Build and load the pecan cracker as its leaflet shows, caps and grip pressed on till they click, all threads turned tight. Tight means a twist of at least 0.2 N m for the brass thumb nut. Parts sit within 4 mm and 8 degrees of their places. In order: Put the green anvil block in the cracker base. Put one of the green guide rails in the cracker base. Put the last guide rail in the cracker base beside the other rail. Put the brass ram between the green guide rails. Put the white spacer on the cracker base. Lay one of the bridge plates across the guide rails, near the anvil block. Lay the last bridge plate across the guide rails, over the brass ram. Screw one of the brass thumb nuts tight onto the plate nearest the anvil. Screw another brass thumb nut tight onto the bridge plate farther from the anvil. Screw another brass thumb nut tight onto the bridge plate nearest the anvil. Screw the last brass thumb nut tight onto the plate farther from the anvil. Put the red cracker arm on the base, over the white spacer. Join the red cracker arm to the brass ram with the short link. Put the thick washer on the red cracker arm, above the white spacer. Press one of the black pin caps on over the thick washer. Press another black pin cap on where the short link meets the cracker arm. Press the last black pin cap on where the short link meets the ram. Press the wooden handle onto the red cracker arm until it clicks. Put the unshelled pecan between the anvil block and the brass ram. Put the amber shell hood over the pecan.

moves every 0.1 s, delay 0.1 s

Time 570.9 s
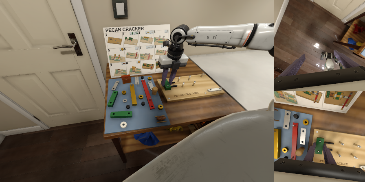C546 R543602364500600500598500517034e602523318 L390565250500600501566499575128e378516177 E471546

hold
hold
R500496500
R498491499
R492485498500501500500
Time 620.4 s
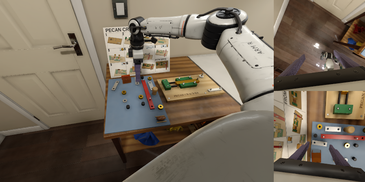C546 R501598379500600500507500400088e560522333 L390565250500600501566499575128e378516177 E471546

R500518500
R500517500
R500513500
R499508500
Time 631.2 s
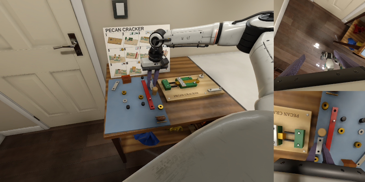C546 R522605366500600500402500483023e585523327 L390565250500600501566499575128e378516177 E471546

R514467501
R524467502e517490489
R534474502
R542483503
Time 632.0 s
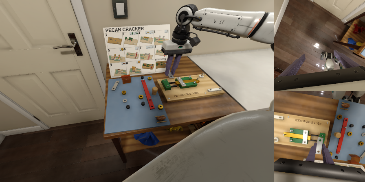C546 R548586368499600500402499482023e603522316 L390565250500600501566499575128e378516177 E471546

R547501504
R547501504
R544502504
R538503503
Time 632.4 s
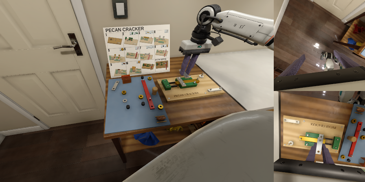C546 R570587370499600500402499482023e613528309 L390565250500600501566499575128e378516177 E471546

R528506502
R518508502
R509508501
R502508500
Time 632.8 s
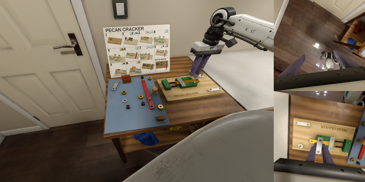C546 R583589371499600500402499482023e617532304 L390565250500600501566499575128e378516177 E471546

R500507500
R500505500
R500503500
hold
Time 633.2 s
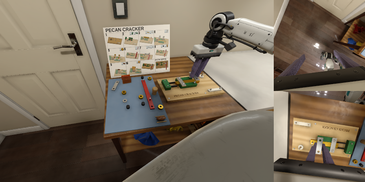C546 R583592371500600500402500482023e617533304 L390565250500600501566499575128e378516177 E471546

hold
hold
R499503500
R499507499
R499509499
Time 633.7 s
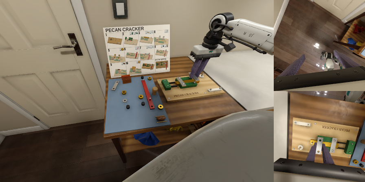C546 R583593371500600500402500482023e617533304 L390565250500600501566499575128e378516177 E471546

R500509500
R500508500
R500507500
R500506500
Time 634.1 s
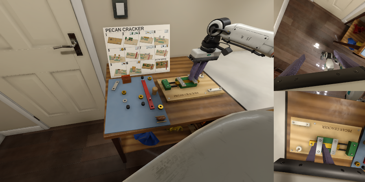C546 R583597371500600500402500482023e617533304 L390565250500600501566499575128e378516177 E471546

R500505500
R500503500
hold
hold
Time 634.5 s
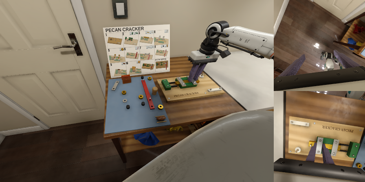C546 R583600371500600500402500482023e617534304 L390565250500600501566499575128e378516177 E471546

R500500500500500500510
R500500500500500500507
hold
hold
R500499500
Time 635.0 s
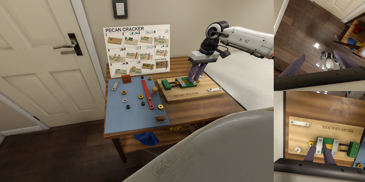C546 R583600371500600500402500482030e617534304 L390565250500600501566499575128e378516177 E471546

R500495500
R499490500500499500500
R493483499500496500500
R484479497500493500504
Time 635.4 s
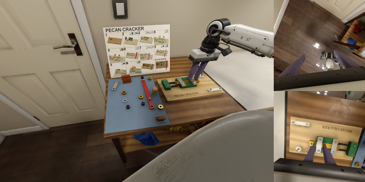C546 R583597371500600500402500481030e617533304 L390565250500600501566499575128e378516177 E471546

R471483494500487500500e492489508
R459490492500481500500e489486512
R453495491500477500500e486485514
R451499490500474500500e483486516
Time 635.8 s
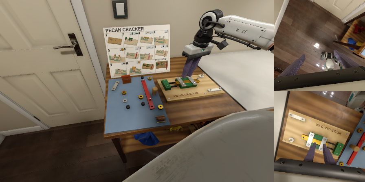C546 R568590368500600500409500459032e614529307 L390565250500600501566499575128e378516177 E471546

R451499490500473500500e480488518
R450500490499473500500e477488519
R450501491499474501500e474487519
R450500491500474501500
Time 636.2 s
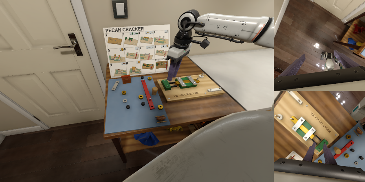C546 R546590364501600500434500425034e605523315 L390565250500600501566500575128e378516177 E471546

R451500490500474501500
R451500490500474501500
R451500491500474501500
R451500491500474500500
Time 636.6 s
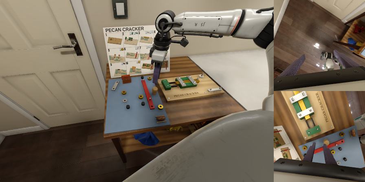C546 R524590359500600500469500405034e592518323 L390565250500600501566500575128e378516177 E471546

R451500490500473500500e461491513
R450500490500474501500
R451501491500477501500
R452504491500480501500
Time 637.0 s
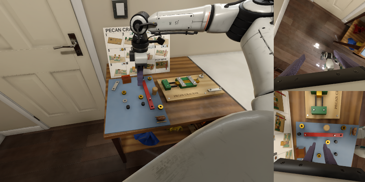C546 R501590355501600500509500400034e574515330 L390565250500600501566500575128e378516177 E471546

R457508492500486501500
R464512493500492501500
R477514496500496501500
R489514498
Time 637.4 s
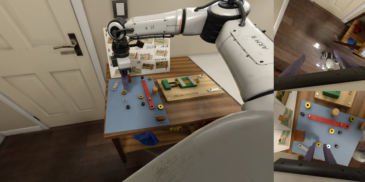C546 R484594352500600500528499404034e557517332 L390565250500600501566500575128e378516177 E471546

R496511499
R499507500
hold
hold
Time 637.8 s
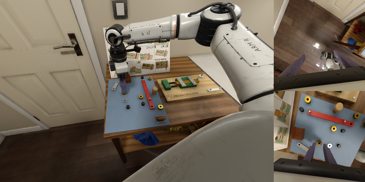C546 R482599351500600500528500404034e554519333 L390565250500600501566499575128e378516177 E471546

hold
R501503501
R501508501
R501515501e499502500
R501518501e497504501
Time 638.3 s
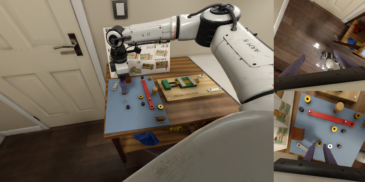C546 R482600352500600500528500404034e554520333 L390565250500600501566499575128e378516177 E471546

R500514501
R500510500
hold
R500501500
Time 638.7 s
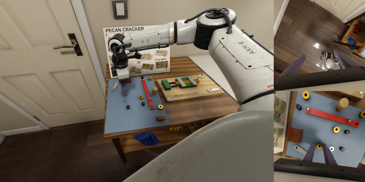C546 R482607352500600500528500404034e553522333 L390565250500600501566499575128e378516177 E471546

R500500500500500500476
hold
hold
hold
hold
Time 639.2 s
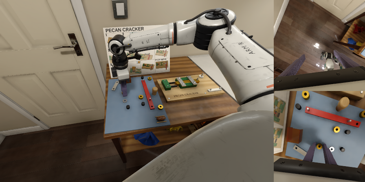C546 R482607352500600500528500404024e553522333 L390565250500600501566499575128e378516177 E471546

hold
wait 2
R500495500500497500500
R500489500501493500500
R501480500501488500500
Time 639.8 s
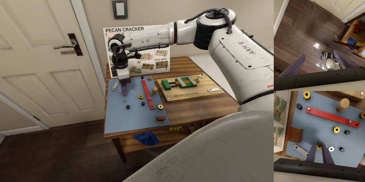C546 R482606352500600500531500405023e553522333 L390565250500600501566499575128e378516177 E471546

R505472501500484500500
R515467504499480499500
R526466507499478499500
R536474510500478500500
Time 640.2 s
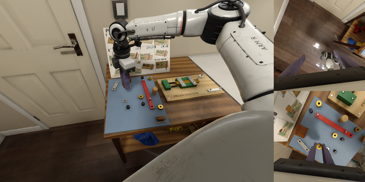C546 R487593353500600500556500417023e557518333 L390565250500600501566499575128e378516177 E471546

R542484512500477500500
R546493513500477499500
R547498513499477499500e535504492
R547499513499477499500e534504490
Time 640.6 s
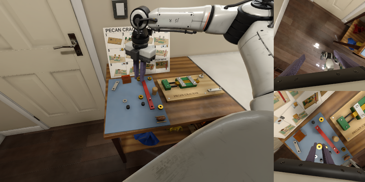C546 R506587358500600500581501441023e574517330 L390565250500600501566499575128e378516177 E471546

R547500513500477499500
R547500513500477500500
R547499513500477500500
R547500513500477499500
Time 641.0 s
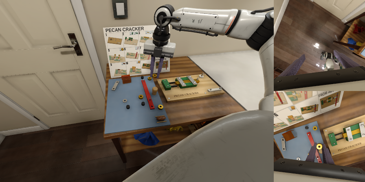C546 R527586364499600500596501474023e589520325 L390565250500600501566499575128e378516177 E471546

R547500513501477499500
R547500513500480499500
R547501513500483499500
R543503512500487499500e517505487
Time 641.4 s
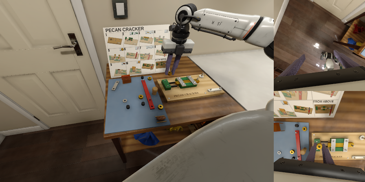C546 R548586370500600500600500506023e601525319 L390565250500600501566499575128e378516177 E471546

R538504511500492500500e514502488
R528505508e509504493
R518508505501499499500
R509509502
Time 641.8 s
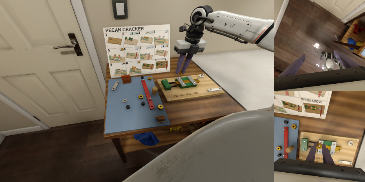C546 R563589374499600500599501516023e607527314 L390565250500600501566499575128e378516177 E471546

R503508501
R500507500
R499505500
R499503500
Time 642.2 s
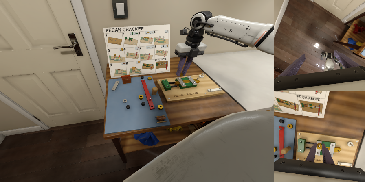C546 R565592374500600500599500516023e608529313 L390565250500600501566499575128e378516177 E471546

hold
R500500500
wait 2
R500502500
R500505500
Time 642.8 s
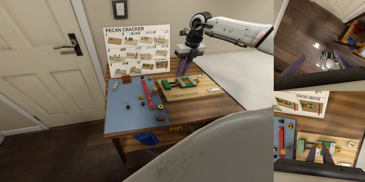C546 R565593374500600500599500516023e608529313 L390565250500600501566499575128e378516177 E471546

R500506500
R500506500
R500506500
R500505500
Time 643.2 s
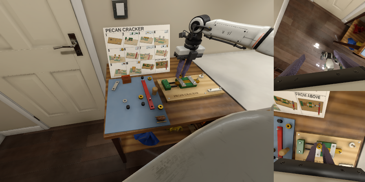C546 R565596374500600500599500516023e608529313 L390565250500600501566499575128e378516177 E471546

R500505500
R500505500
hold
R500502500
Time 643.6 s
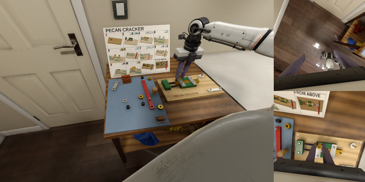C546 R565597375500600501599500516023e608530313 L390565250500600501566499575128e378516177 E471546

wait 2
R500502500500514500500
R500502500500529500500
R500502500500541501500
R500502500500550501500
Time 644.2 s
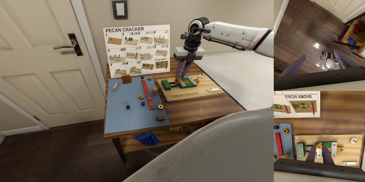C546 R565597375500600500600500495023e608530313 L390565250500600501566499575128e378516177 E471546

R500502500500554500500e500497499
R499502500500554500500
R499502500500554501500
R499502500500554501500
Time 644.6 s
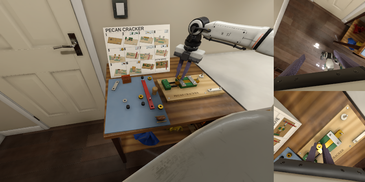C546 R565597375501600500567500425023e608529313 L390565250500600501566499575128e378516177 E471546

R499502500500554501500
R499501501500554500500
R499501501500555500500e500497499
R499501501501555501500
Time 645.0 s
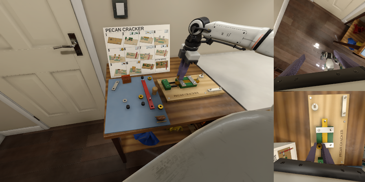C546 R565597374501600500490500400023e608530313 L390565250500600501566499575128e378516177 E471546

R499501501501554500500
R499501502500554500500
R499501502500554500500
R499501502501554500500
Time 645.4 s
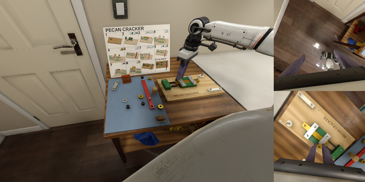C546 R565597374500600499420500440023e608529313 L390565250500600501566499575128e378516177 E471546

R499501502501554500500e501496498
R500501502501555500500
R500500502501555500500
R500500502501554500500
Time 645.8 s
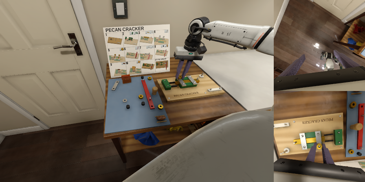C546 R565597374500600499402500519023e608528313 L390565250500600501566499575128e378516177 E471546

R500500502501554500500
R500500502500554500500
R501500502500554500500
R501500502500553499500e499498501
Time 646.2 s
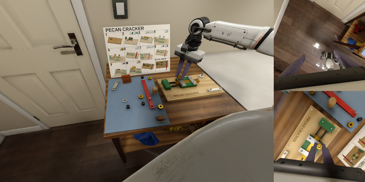C546 R565597374499600500447500585023e608529313 L390565250500600501566499575128e378516177 E471546

R501500502500546499500
R501500501500535499510
R501500501500520500506
hold
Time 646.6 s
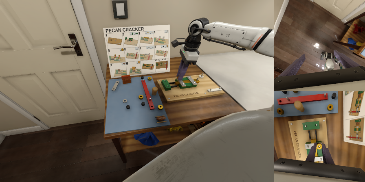C546 R565598374500600500512500599023e608529313 L390565250500600501566499575128e378516177 E471546

hold
R500500500500498499500
R500500500500486499500
R500500500500472500500
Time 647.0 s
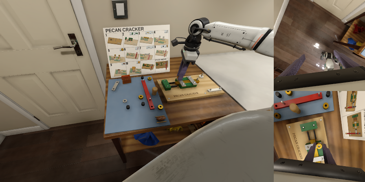C546 R565598375500600500517500598029e608529313 L390565250500600501566499575128e378516177 E471546

R500500500500460500500e501498498
R500500500500451500500
R499499500500447500500
R500500500500446500500
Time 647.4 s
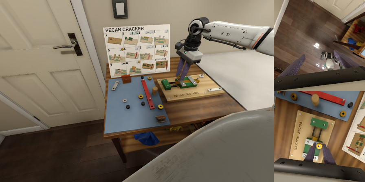C546 R565597374500600500460500592029e608529313 L390565250500600501566499575128e378516177 E471546

R500500500500446500500
R500500500500447500500e500499500
R500500500500447500500
R500500500500446501500
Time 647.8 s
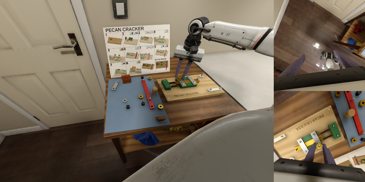C546 R565597374500600500405500533029e608529313 L390565250500600501566499575128e378516177 E471546

R500500500500446500500
R500500500500446500500e500497499
R500500500500446500500
R500499500500447500500
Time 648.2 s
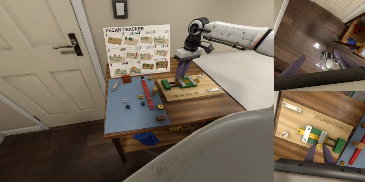C546 R565597374500600500412500452029e608529313 L390565250500600501566499575128e378516177 E471546

R500500500500447500500
R500501500500446500500
R500500500500446500500
R500500500500447500500
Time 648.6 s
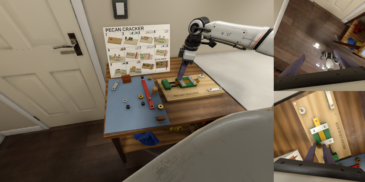C546 R565597374500600500476500403029e608529313 L390565250500600501566499575128e378516177 E471546

R501500500500447500500e500499500
R500500500500446500500
R500500500500446500500
R500501500500447499500
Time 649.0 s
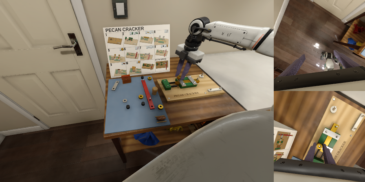C546 R565597375500600500556501417029e609530313 L390565250500600501566499575128e378516177 E471546

R500500500500447500500e498497502
R500500500500448500500
R500499500500455500500
R500500500500466499500
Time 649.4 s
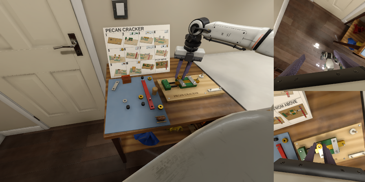C546 R565597375500600500599500483029e609530313 L390565250500600501566499575128e378516177 E471546

R500500500500481500500
hold
hold
R500500500500500500480
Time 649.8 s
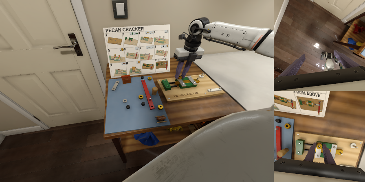C546 R565597374500600500599500516029e609530313 L390565250500600501566499575128e378516177 E471546

hold
hold
hold
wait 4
R500500500500514500500
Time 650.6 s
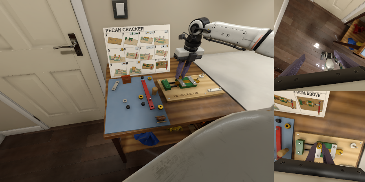C546 R565597374500600500599500517024e609530313 L390565250500600501566499575128e378516177 E471546

R500500500500530500500
R500500500500541500500
R500500500500549500500
R500500500500553500500e500497499
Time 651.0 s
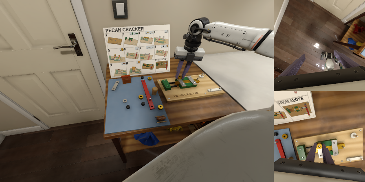C546 R565597374500600500597500477024e609530313 L390565250500600501566499575128e378516177 E471546

R500500500500554500500
R499500501500554500500
R499500501500553500500
R499500501500553500500
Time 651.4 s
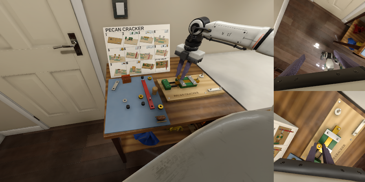C546 R565597374500600500549500413024e609529313 L390565250500600501566499575128e378516177 E471546

R499500501500554500500
R499500501500554500500e500496499
R499500501500554500500
R499500501500554500500
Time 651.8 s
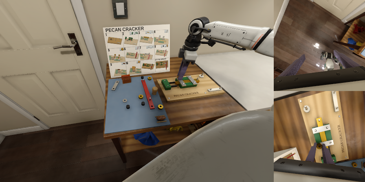C546 R565597374500600500469500405024e608529313 L390565250500600501566499575128e378516177 E471546

R499500502501553501500
R499500502501553501500
R499500502501554500500
R500500502500554500500e500496499
